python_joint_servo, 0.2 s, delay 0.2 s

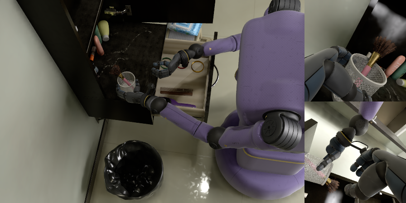R joints 25 15 -27 104 -110 12 55, 617 -72 348, 100 8 -4, -6 95 30, 30, tips 17 17 106, 26 63 107, 7 63 107. L joints 47 -5 -26 61 4 -19 84, 741 -6 280, 45 -83 -35, -88 -48 0, 73, tips 17 4 105, 26 -84 106, 7 -84 106. Torso joints 180. Camera 385 716 1755, 14 -40 -91, -98 -17 -8
right.servo_j([0.432, 0.254, -0.474, 1.817, -1.915, 0.203, 0.961])
right.gripper.move(0.030)
right.move_thumb(0.017, 0.017, 0.106)
right.move_index(0.026, 0.063, 0.107)
right.move_middle(0.007, 0.063, 0.107)
left.servo_j([0.827, -0.085, -0.448, 1.070, 0.070, -0.331, 1.459])
left.gripper.move(0.073)
left.move_thumb(0.017, 0.004, 0.105)
left.move_index(0.026, -0.084, 0.106)
left.move_middle(0.007, -0.084, 0.106)
torso.move(0.180)

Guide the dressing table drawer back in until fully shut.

right.servo_j([0.016, 0.142, -0.320, 2.043, -1.879, 0.044, 1.096])
right.move_index(0.026, 0.062, 0.107)
left.servo_j([0.828, -0.087, -0.447, 1.066, 0.069, -0.329, 1.459])
left.gripper.move(0.058)
left.move_thumb(0.018, -0.013, 0.107)
left.move_index(0.026, -0.071, 0.107)
left.move_middle(0.007, -0.078, 0.107)
